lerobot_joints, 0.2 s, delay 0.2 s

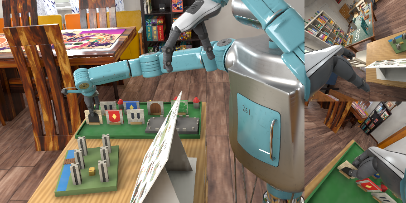R joints 81 53 -72 39 45 -97 109, 486 -657 61, 0 0 -100, -56 -83 0, 3, tips 15 35 124, 22 52 126, 4 53 125. L joints 132 24 -64 94 88 -115 69, 433 99 474, 0 0 -100, -100 0 0, 96, tips 15 12 123, 21 -106 124, 4 -106 125. Torso joints 280. Base. Camera 859 812 734, -38 -84 -40, -89 44 -8
{"right_j1.pos": 81.3, "right_j2.pos": 52.6, "right_j3.pos": -71.6, "right_j4.pos": 39.0, "right_j5.pos": 45.1, "right_j6.pos": -97.1, "right_j7.pos": 108.6, "right_grip.pos": 3, "right_thumb_x.pos": 15.3, "right_thumb_y.pos": 34.7, "right_thumb_z.pos": 124.2, "right_index_x.pos": 21.5, "right_index_y.pos": 51.7, "right_index_z.pos": 125.8, "right_middle_x.pos": 4.1, "right_middle_y.pos": 53.3, "right_middle_z.pos": 124.8, "left_j1.pos": 131.7, "left_j2.pos": 23.9, "left_j3.pos": -63.6, "left_j4.pos": 94.1, "left_j5.pos": 88.1, "left_j6.pos": -115.1, "left_j7.pos": 69.0, "left_grip.pos": 100, "left_thumb_x.pos": 15.2, "left_thumb_y.pos": 12.0, "left_thumb_z.pos": 123.1, "left_index_x.pos": 21.2, "left_index_y.pos": -105.7, "left_index_z.pos": 124.2, "left_middle_x.pos": 4.1, "left_middle_y.pos": -106.2, "left_middle_z.pos": 125.3, "t1.pos": 279.8, "forward.pos": 0.0, "left.pos": 0.0, "turn_left.pos": 0.0}

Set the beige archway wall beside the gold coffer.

{"right_j1.pos": 84.5, "right_j2.pos": 57.8, "right_j3.pos": -70.7, "right_j4.pos": 50.1, "right_j5.pos": 44.1, "right_j6.pos": -101.0, "right_j7.pos": 104.5, "right_grip.pos": 0, "right_thumb_x.pos": 16.3, "right_thumb_y.pos": 46.3, "right_thumb_z.pos": 120.7, "right_index_x.pos": 20.5, "right_index_y.pos": 42.9, "right_index_z.pos": 122.0, "right_middle_x.pos": 4.1, "right_middle_y.pos": 50.8, "right_middle_z.pos": 123.3, "left_j1.pos": 131.8, "left_j2.pos": 23.9, "left_j3.pos": -63.6, "left_j4.pos": 94.1, "left_j5.pos": 88.2, "left_j6.pos": -115.1, "left_j7.pos": 69.0, "left_grip.pos": 100, "left_thumb_x.pos": 15.2, "left_thumb_y.pos": 12.0, "left_thumb_z.pos": 123.1, "left_index_x.pos": 21.2, "left_index_y.pos": -105.7, "left_index_z.pos": 124.2, "left_middle_x.pos": 4.1, "left_middle_y.pos": -106.2, "left_middle_z.pos": 125.3, "t1.pos": 279.8, "forward.pos": -0.1, "left.pos": -0.1, "turn_left.pos": 0.0}
